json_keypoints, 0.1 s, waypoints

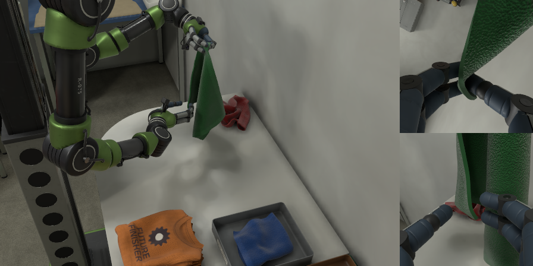R 380 76 226, 81 57 -14, 57 -82 0, 30, tips 0 -24 146, 12 23 147, -12 24 147. L 460 84 442, -1 -100 -5, 91 2 -42, 0, tips 0 4 141, 12 -7 144, -12 -6 144. Base. Camera 61 -1103 1152, 23 72 -65, 95 -30 0
{"right": {"points": [283.1, 7.4, 242.5, 366.0, 96.3, 226.1, 394.9, 55.0, 226.2], "thumb": [0.0, -24.2, 145.7], "index": [11.5, 23.2, 146.8], "middle": [-11.5, 23.6, 146.5]}, "left": {"points": [460.4, 203.4, 448.8, 468.9, 83.7, 438.1, 450.7, 83.4, 446.5], "thumb": [0.0, 3.7, 140.6], "index": [11.5, -7.0, 144.2], "middle": [-11.5, -6.1, 143.8]}, "base": [0.0, 0.0, 0.000]}

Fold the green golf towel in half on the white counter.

{"right": {"points": [283.2, 6.9, 242.2, 366.0, 95.9, 226.1, 395.0, 54.6, 226.1], "thumb": [0.0, -24.1, 145.8], "index": [11.5, 24.0, 147.0], "middle": [-11.5, 23.9, 146.6]}, "left": {"points": [458.7, 203.2, 448.8, 468.9, 83.7, 437.9, 450.6, 83.1, 446.5], "thumb": [0.0, -15.7, 128.7], "index": [11.5, 10.9, 134.6], "middle": [-11.5, 11.0, 134.7]}, "base": [0.9, 0.6, 0.000]}
